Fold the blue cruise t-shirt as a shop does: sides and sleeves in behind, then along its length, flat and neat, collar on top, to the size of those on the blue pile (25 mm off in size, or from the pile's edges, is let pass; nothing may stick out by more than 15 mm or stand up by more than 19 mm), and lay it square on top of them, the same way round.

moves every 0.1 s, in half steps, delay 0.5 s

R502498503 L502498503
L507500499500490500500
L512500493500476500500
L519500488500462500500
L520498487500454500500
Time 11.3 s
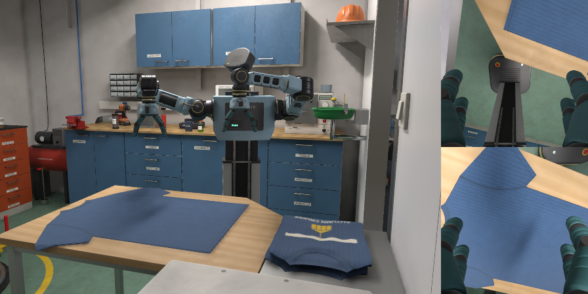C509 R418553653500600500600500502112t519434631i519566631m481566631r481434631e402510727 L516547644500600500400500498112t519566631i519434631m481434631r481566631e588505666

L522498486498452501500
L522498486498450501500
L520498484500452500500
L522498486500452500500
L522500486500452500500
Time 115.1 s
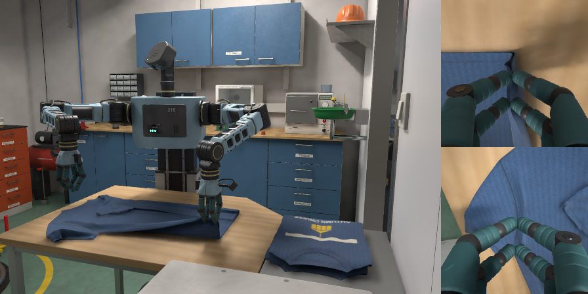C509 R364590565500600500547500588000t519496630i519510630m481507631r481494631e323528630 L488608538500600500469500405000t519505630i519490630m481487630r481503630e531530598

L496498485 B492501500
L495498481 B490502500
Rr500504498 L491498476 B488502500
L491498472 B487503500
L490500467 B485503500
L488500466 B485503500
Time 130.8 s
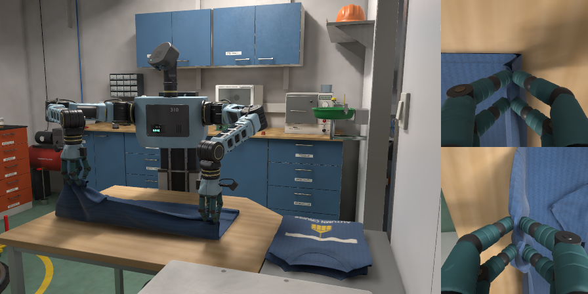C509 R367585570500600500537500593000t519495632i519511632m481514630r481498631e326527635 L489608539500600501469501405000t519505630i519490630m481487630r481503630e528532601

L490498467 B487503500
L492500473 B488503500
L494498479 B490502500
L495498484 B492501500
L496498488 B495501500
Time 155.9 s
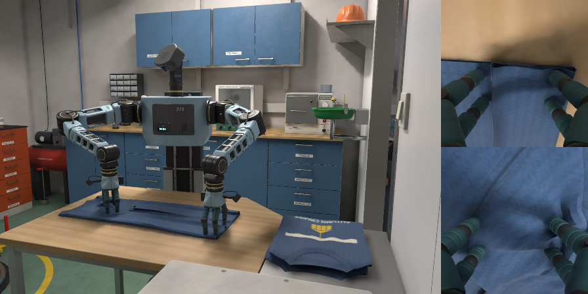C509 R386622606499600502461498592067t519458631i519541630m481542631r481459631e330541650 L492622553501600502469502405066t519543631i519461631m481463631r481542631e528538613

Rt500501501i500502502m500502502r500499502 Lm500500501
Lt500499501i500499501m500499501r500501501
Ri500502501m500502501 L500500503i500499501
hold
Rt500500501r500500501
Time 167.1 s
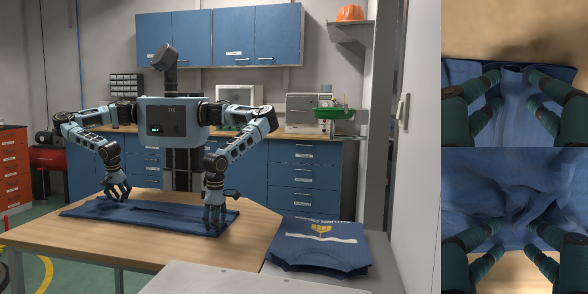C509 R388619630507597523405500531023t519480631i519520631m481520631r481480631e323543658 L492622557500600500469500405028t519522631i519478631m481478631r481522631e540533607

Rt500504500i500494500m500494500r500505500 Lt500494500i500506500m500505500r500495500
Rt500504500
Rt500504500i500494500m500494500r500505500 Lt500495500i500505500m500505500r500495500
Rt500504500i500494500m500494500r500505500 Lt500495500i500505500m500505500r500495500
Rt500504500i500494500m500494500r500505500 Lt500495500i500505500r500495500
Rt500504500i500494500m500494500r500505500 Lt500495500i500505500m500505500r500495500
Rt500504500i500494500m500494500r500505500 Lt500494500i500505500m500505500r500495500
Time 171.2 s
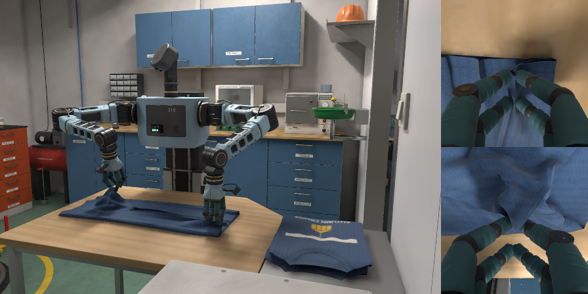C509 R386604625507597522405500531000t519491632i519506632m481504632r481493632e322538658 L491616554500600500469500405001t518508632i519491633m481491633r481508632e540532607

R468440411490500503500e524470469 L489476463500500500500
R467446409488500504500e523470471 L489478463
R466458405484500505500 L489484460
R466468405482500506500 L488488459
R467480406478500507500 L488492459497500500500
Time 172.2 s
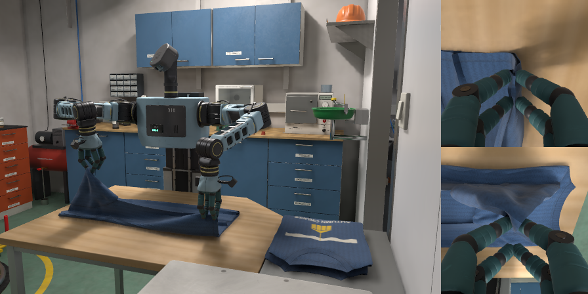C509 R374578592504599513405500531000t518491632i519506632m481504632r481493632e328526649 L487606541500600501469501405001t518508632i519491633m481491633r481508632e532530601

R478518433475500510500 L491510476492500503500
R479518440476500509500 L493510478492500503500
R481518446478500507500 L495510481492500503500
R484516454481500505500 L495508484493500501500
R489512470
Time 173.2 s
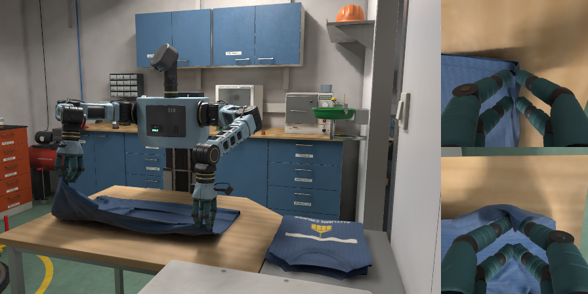C509 R363582561494598482405500531000t518491632i519506632m481504632r481493632e335527642 L484609528497600492469492405001t518508632i519491633m481491632r481508632e523533596

hold
hold
L498498504
hold
hold
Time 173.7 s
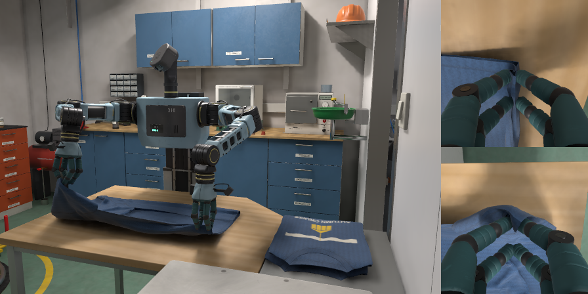C509 R363582560494598481405500531000t518491632i519506632m481504632r481493632e335528641 L484610528497600492469491405001t518508632i519491633m481491632r481508632e523533596

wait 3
R502494516502500499500 L501496507e500492500
R508490529506502498500 L503496513498500501500
R513486543510504497500 L505496519
R515484552513506494500 L507496522497500502500
R519484559515506493500 L509496524
R519484564517506492500 L510496525496500501500
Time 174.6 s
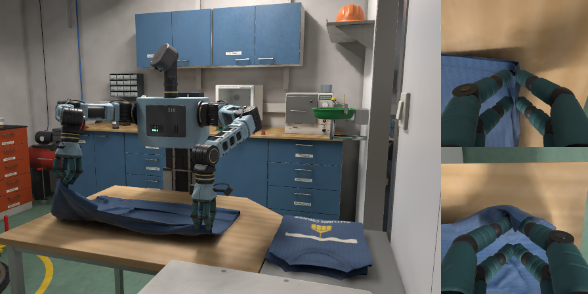C509 R363582560493598480405500531000t518491632i519506632m481504632r481493632e335528641 L483610528497600492469491405001t518508632i519491633m481491632r481508632e523533596

R522488570518506494500 L508498527
R522492574521508494500 L508498529496500501500
R525500577521510494500 L508500529494500502500
R526506579521512494500 L509502531494500502500
R526516581519514495500e485500517 L511504530491500502500
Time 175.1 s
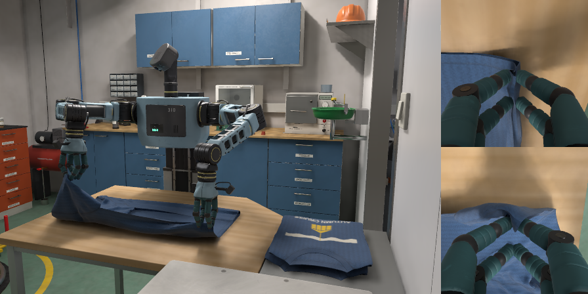C509 R366580569496599488406500534000t518491632i519506632m481504632r481493632e333526644 L485609531496599490469489405001t518508632i519491633m481491632r481508632e526531598

R526522581519514495500e485504517 L508506529491500502500
R524532583520514497500 L508508529491500502500
R525538580518516496500 L507510528492500503500
R523546578518516496500 L507514525491500505500
R524550575515518496500 L507516525491500505500
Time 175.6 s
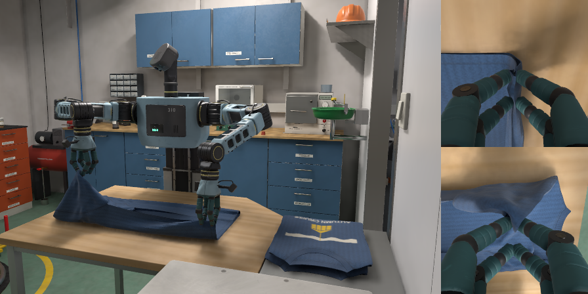C509 R371579584500600500408500540000t518491632i519506632m481504632r481493632e329526648 L487610536495599486470485406001t518508632i519491633m481491632r481508632e533531602

R523552571515516496500 L506516523490500503500
R522556567512516496500 L506516523490500503500
R519558559511516494500 L505516519491500502500
R518562555508516494500 L504518518492500503500
R514560550508516494500 L504518518492502503500
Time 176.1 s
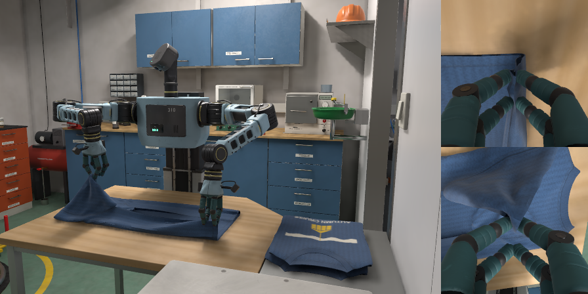C509 R377587600503599512413497549000t518491632i519506632m481504632r481493632e326528652 L488612541493598480470479407001t518508632i519491633m481491632r481508632e539531607

R513558546505516493500 L502516516492500503500
R511554540503514495500 L502516516491500502500
R511552537502514493500 L503514513491500502500
R509546531502512493500 L503514510
R508540527503510495500 L502510509494500502500
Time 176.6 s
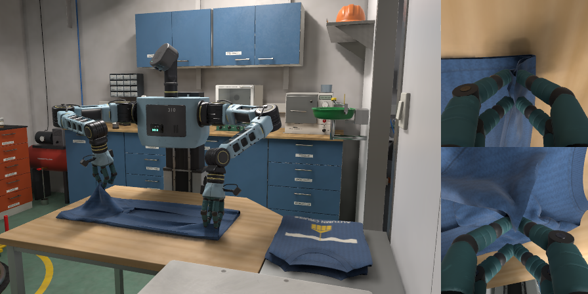C509 R381598612508598518419496559000t518491632i519506632m481504632r481493632e323534656 L489615545491596473471472409001t518508632i519491633m481491632r481508632e543533610

R504526518
R500514510 L501502504
R499504506499502498500
hold
L500500503
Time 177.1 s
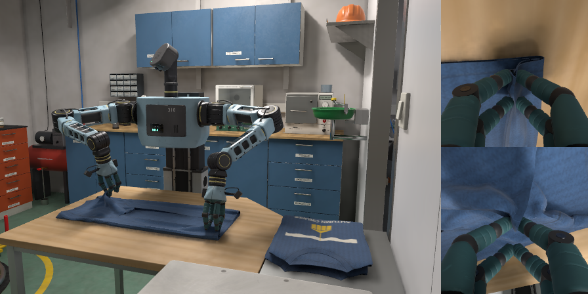C509 R384609620514597520425497566000t518491632i519506632m481504632r481493632e321539659 L490619547490594469471467410001t518508632i519491633m481492632r481508632e545534613

hold
hold
R502502506 L501498504502500499500
R503504510 L501498504504500499500
R504506518 L501498507506500498500
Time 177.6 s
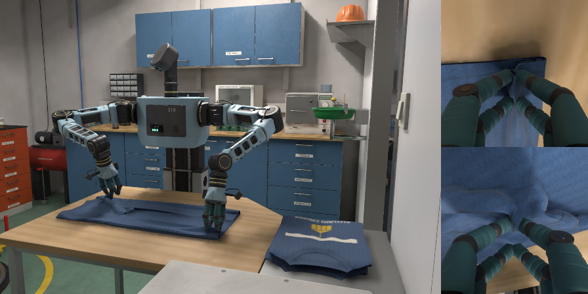C509 R384612621516597520427498568000t518491632i519506632m481504632r481493632e321541661 L490620548489594467471466411001t518508632i519491633m481492632r481508632e546534614

R504508522 L501498507508500497500
R504508522 L501498507508500497500
R503508520 L501500507508500497500
hold
hold
hold
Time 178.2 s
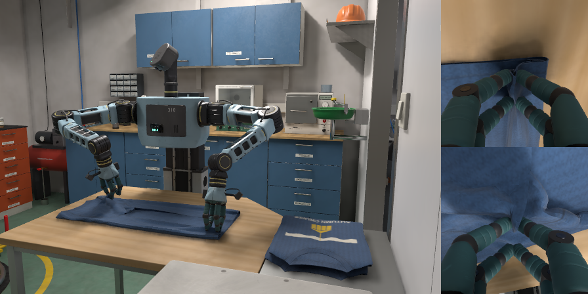C509 R385613623516597520427498568000t518491632i519506632m481504632r481493632e321541661 L490620548490595470471468410001t518508632i519491633m481492632r481508632e546534613

hold
L501496502506500498500
L501496502512500496500t500489494i500519490m500517491r500483491
L500494500516500495500t500499497i500505495m500504496r500496496
L498496501518500496500t500507499i500495498m500494499r500506499
L497494500516500495500t500508500i500493499m500493499r500508499e477490475
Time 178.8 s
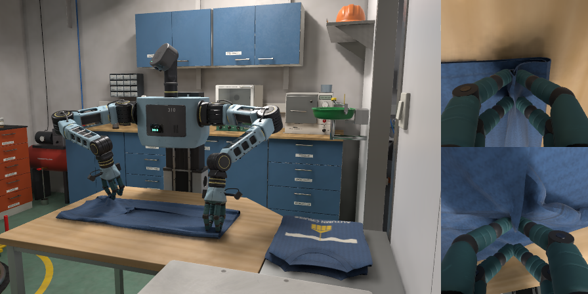C509 R385614625516597520427498568000t518491632i519506632m481504632r481493632e320542662 L491620549492596473471472409001t518508632i519491633m481491632r481508632e545534612

Re502490493 L500494500516500495500t500508501i500493500m500493500r500508500
L498494501518500494500m500496500r500504500
L498496501516500495500t500501500i500499500m500499500r500501500
L498496501512500496500t500499500
hold
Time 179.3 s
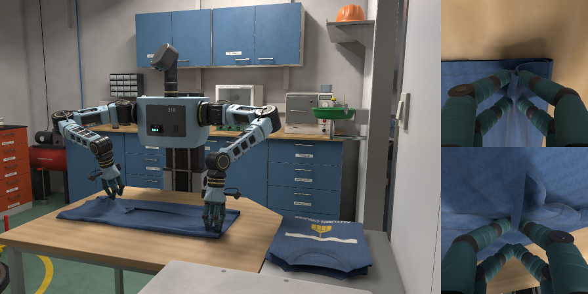C509 R385614625516597520427498568000t518491632i519506632m481504632r481493632e320542662 L491620549494598482470481407007t518512631i519488631m481488631r481511631e543534610

hold
hold
hold
L501498504503500500500
L502500509506500498500
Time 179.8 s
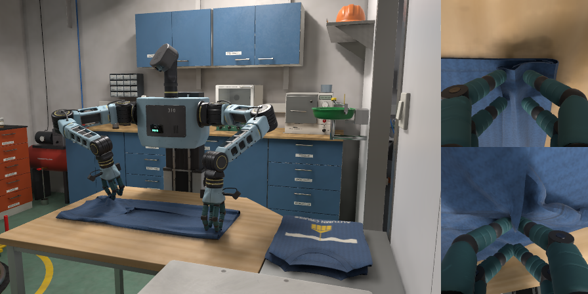C509 R385614625516597520427498568000t518491632i519506632m481504632r481493632e320540662 L491619549498600493469492405017t518517631i519484631m481484631r481517631e538532606

L504500515510500497500
L504504518510500497500
L506508521509500498500
L504514522506500498500
L506518521
L504518518
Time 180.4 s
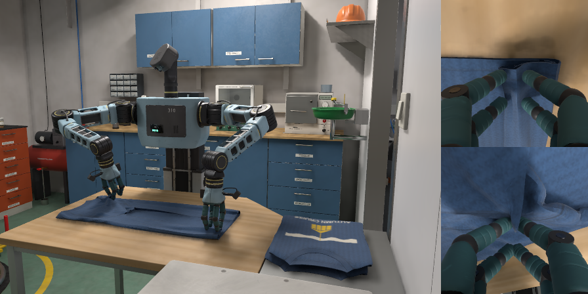C509 R385614625516597520427498568000t518491632i519506632m481504632r481493632e320540662 L491619550498600495469495405016t518516631i519484631m481484631r481516631e538532606

L504512512
hold
L502506506
hold
hold
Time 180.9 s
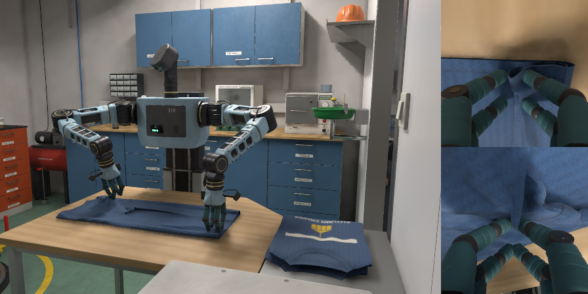C509 R385614625516597520427498568000t518491632i519506632m481504632r481493632e320540662 L492621553500600500469500405016t518516631i519484631m481484631r481516631e538533606

Lr500499501
L502502503
L502490503
L503476500
L502460499t501500499
L499446496r500499500
L494438492t500500499
L489436489t500500501
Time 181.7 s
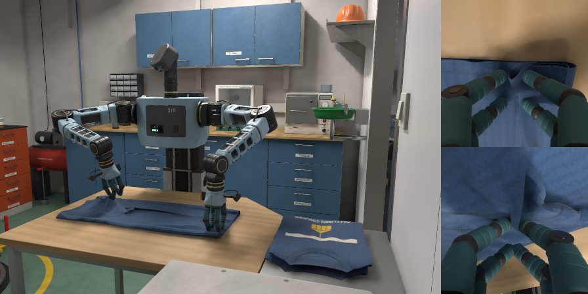C509 R385614626516597520427498568000t518491632i519506632m481504632r481493632e320540662 L492622554500600499469499405016t518516631i519484631m481484631r481517631e538533606

L486438486r500500499
L486442486
L486448486
L487456490r500501500
L491470495
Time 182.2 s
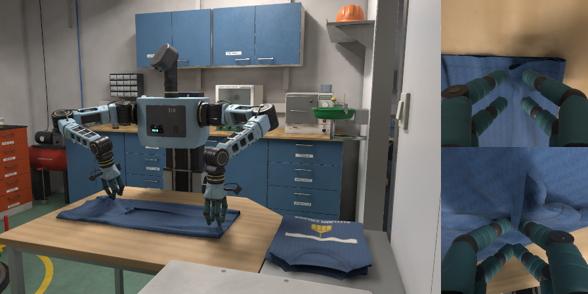C509 R385614625516597520427498568000t518491632i519506632m481504632r481493632e320540662 L492614553500600500470500405016t519516630i519484631m481484631r481516632e540531607

hold
hold
hold
hold
L482494506e488490491
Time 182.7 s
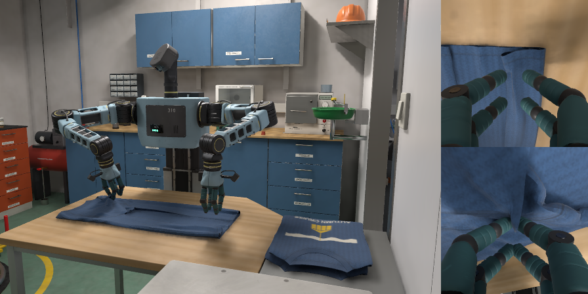C509 R385614625516597520427498568000t518491632i519506632m481504632r481493632e320540662 L490603550500600500470500405016t519516632i519484631m481484631r481516631e538528606

L464488513
L442480517
L432476523
L420472525
L413472528
L405472531
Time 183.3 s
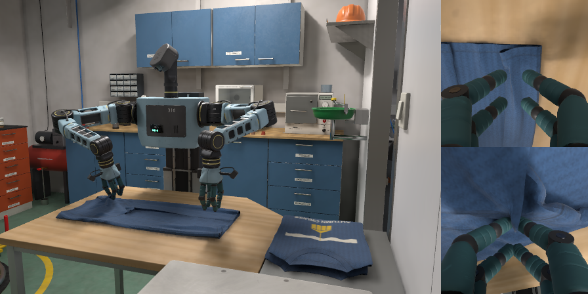C509 R385614625516597520427498568000t518491632i519506632m481504632r481493632e320540662 L489601550500600500470500405016t519516632i519484631m481484631r481516631e538528606

L399472533
L395474534
L390476535
L386482536e423486467
L386488536e417486469
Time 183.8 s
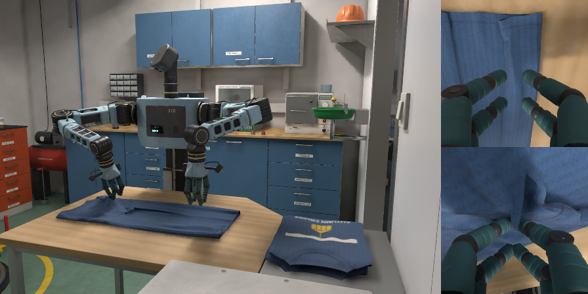C509 R385614625516597520427498568000t518491632i519506632m481504632r481493632e320541662 L475597554500600500470500405016t519516632i519484631m481484631r481516631e532525602

L386494536
L386498536
L389502537
L390506535
L396510533
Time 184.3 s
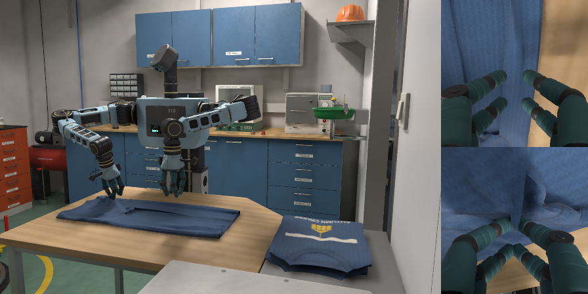C509 R385614625516597520427498568000t518491632i519506632m481504632r481493632e320540662 L453592561501600500470500405016t519516632i519484631m481484631r481516631e520522596

L402512531
L411512529
L417510527
L427510524
L440510521
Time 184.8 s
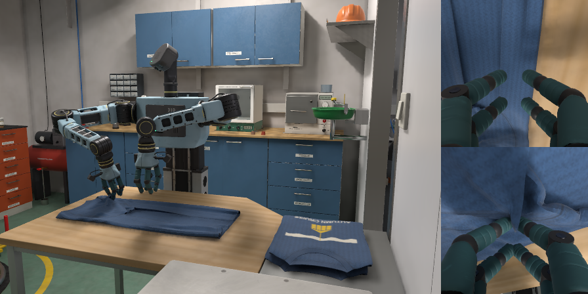C509 R385614625516597520427498568000t518491632i519506632m481504632r481493632e320540662 L430592568501600500470501405016t519516632i519484631m481484631r481516631e501521591

L461506515
L481502508
hold
hold
hold
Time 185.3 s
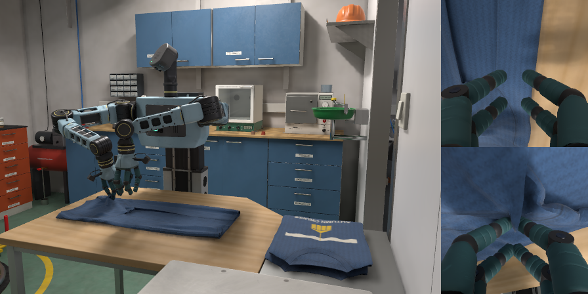C509 R385614625516597520427498568000t518491632i519506632m481504632r481493632e320540662 L411594574501600500469501405016t519516632i519484631m481484631r481516631e484523591

hold
hold
L506500501
hold
hold
hold
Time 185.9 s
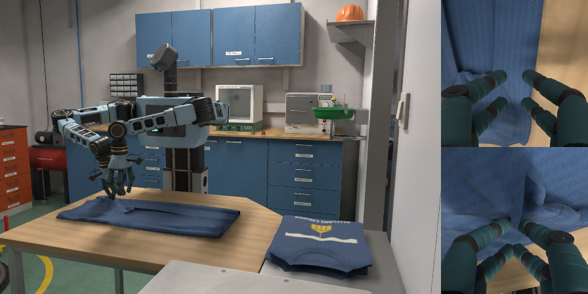C509 R385614625516597520427498568000t518491632i519506632m481504632r481493632e320540662 L406595575500600500470500405016t519516632i519484631m481484631r481516631e480524592

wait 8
L488504504
L472510509
L454516513
L444520516
L437524517
L432530518
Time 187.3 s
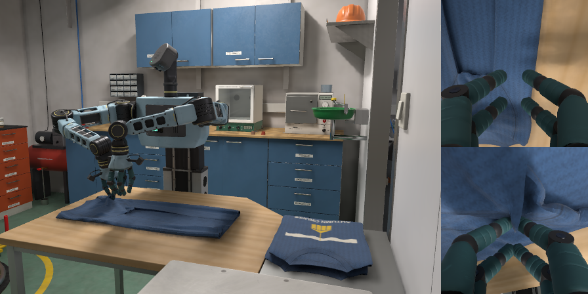C509 R385614625516597520427498568000t518491632i519506632m481504632r481493632e320540662 L407595575500600500470500405016t519516632i519484631m481484631r481516631e480525592

L431538519
L431544519
L437552517
L444558513
L457562511
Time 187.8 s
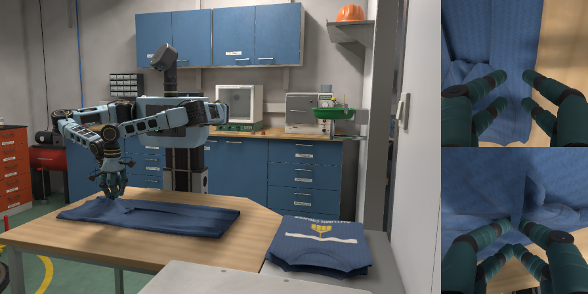C509 R385614625516597520427498568000t518491632i519506632m481504632r481493632e320540662 L398599577501600500469501405016t519516632i519484631m481484631r481516631e471528594

L466564509
L477558506
L485552504
L492540503
L497530502
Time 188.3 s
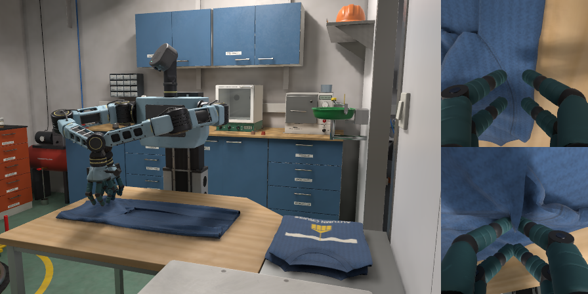C509 R385614626516597520427498568000t518491632i519506632m481504632r481493632e320540662 L384608580501600501469501405016t519516632i519484631m481484631r481516631e455536602

L501520502
L504514502
L504508502
Lt499500500
hold
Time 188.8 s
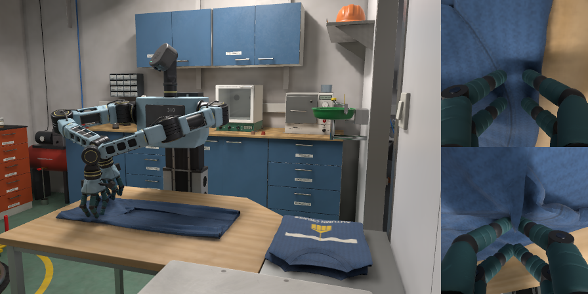C509 R385614626516597520427498568000t518491632i519506632m481504632r481493632e320540662 L378620581501600501469501405016t519516632i519484631m481484631r481516631e447544610

hold
Lt500501500
hold
Rt500513494i500480490m500483490r500517491 Lr500501501
Rt500510495i500483492m500486492r500514493
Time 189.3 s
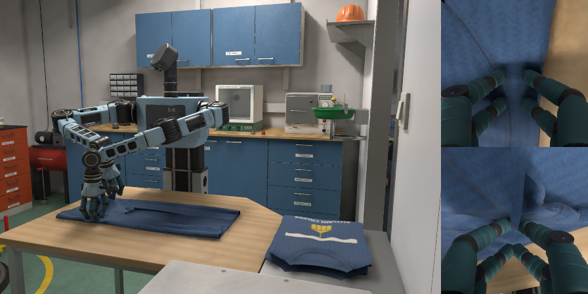C509 R385614626516597520427498568000t518491632i519506632m481504632r481493632e320540662 L378622582500600500469500405015t519516631i519484631m481484631r481516631e445546612

R502500503t500509497i500486494m500488495r500512495
R503502508498500501500t500508497i500487495m500490495r500510496 Lt500501500
R504506512t500507497i500489495m500491495r500509496 Lt500502500
R506508513497500502500t500506497i500489495m500491496r500508496
R507510515t500506498i500490496m500492497r500507497
R508510517496500501500i500491496
R508510519496500501500m500493497 Lt500501501
R508510519496500501500t500506498r500506498
R508510519496500501500
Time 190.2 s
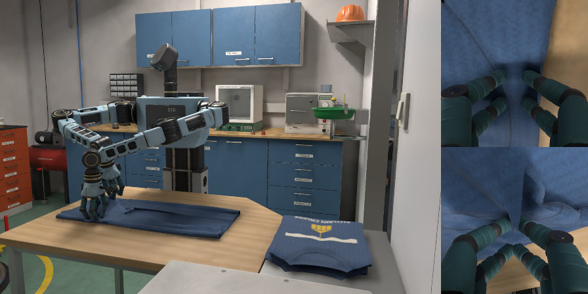C509 R385614626516597519427498568000t518491632i519507633m481504632r481493632e320540662 L378622582500600500469500405016t519516631i519484631m481484631r481516631e445546612

R508510519496500501500i500492497
R506508518496500501500t500505498
R505506516497500502500 Lm500501500
R504504512 Lr500502501
hold
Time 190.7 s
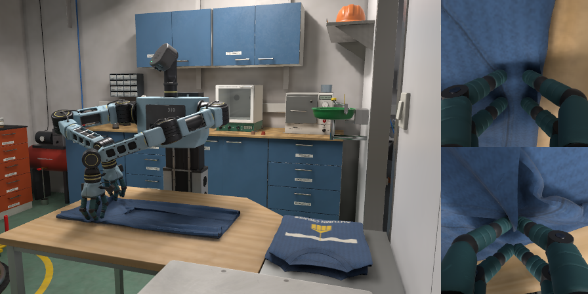C509 R386617630515597517427499568000t518490632i519506633m481505632r481493632e319541663 L378622582500600500469500405016t519516631i519484631m481484631r481516631e445546612

hold
hold
R501498502m500494497 Lr500502500
R501496502t500502498i500497497m500499498r500502498
R502494503t500497499i500505498m500506499r500496499
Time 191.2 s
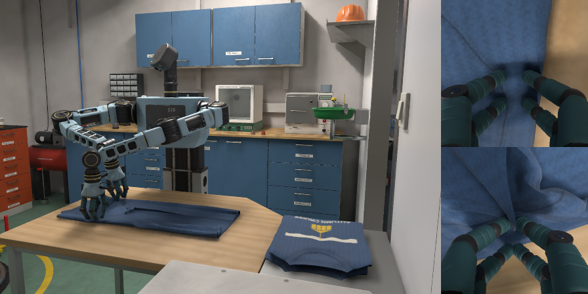C509 R387618633514598514427501568000t518490632i519506633m481505632r481492632e319542665 L378622582500600500470500405016t519516631i519484631m481484631r481516631e445546612

R502492503t500495499i500509498m500511499r500492499
R502490503t500494500i500510500
R503490500t500496500i500507500
R503492500i500503500
R503494500
R501496502r500499500
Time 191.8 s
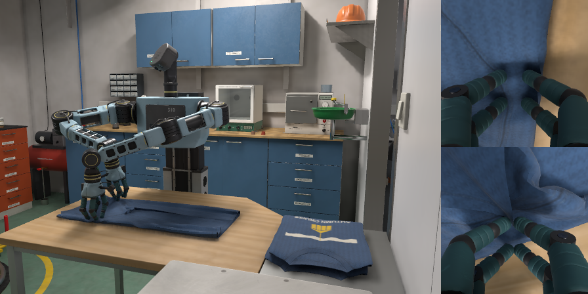C509 R387618633513598514427500568004t519488631i519508631m481508631r481491631e319542665 L378622582500600500469500405016t519516631i519484631m481484631r481516631e445546612

Lr500501501
hold
hold
hold
Lt500501501
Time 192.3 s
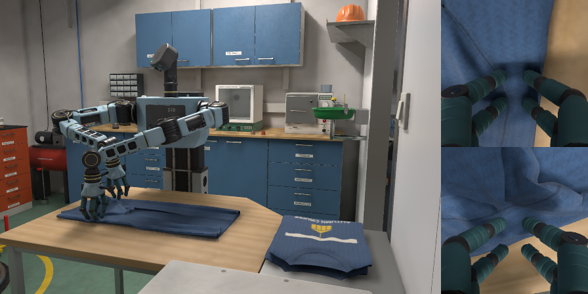C509 R388616633513598514427500568016t519483631i519516631m481516631r481485631e319541665 L378622582500600500469500405016t519516631i519484631m481484631r481516631e445546612

R504500499 Li500499500r500502501
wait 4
R500490500498506501500t500488500i500512500m500512500r500488500 L504486502t500514500i500487500m500488500r500515500
R497478500498510504500t500476500i500524500m500524500r500476500 L504464502t500530499i500471499m500472499r500530499
R496468498497514505500t500467500i500534500m500534500r500466500 L508442501t500545496i500456497m500456497r500546496
R496460498498516507500t500471500i500532500m500532500r500468500 L517428502t500538496i500466499m500465499r500538497
R495458497498518507500m500521499r500479499 L531424501t500516499i500482500m500481500r500518499
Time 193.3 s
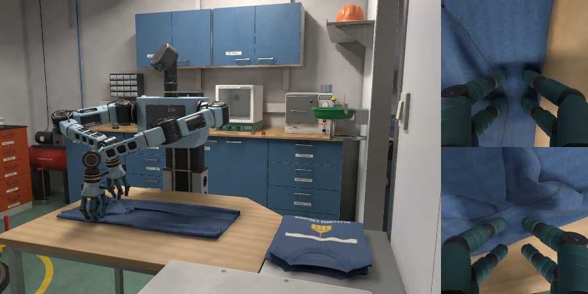C509 R388616633513598514427500568016t519483631i519516631m481516631r481484631e319541665 L378622582500600500469500405016t519516631i519484631m481484631r481516631e445546612

R492456496498520507500t500492499i500511499 L548424500t500500502i500495501r500503501
R486454496498522507500 L566428497t500494502m500500501r500497501
R482454494498526507500 L580432495i500501500m500501500e587442449
R478454492499528508500 L593438493e594442454
R475456491499528508500 L602442494
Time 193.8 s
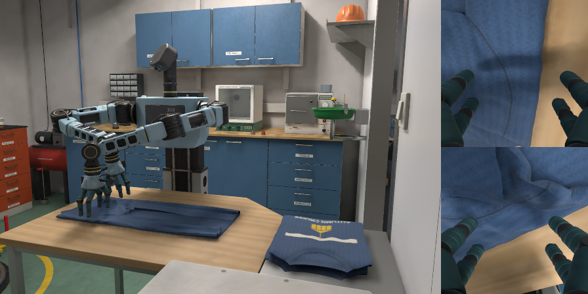C509 R387611633512599512432500574087t519447632i519550632m481551632r481449632e318540666 L379614581500600500469500405102t519562629i519444630m481444631r481559630e449541607

R470458491499530508500 L609448490
R466458489498530507500 L615450491
R462460487498532507500 L619452490
R459462487498534507500 L624454489
R458462485498534507500 L627458490
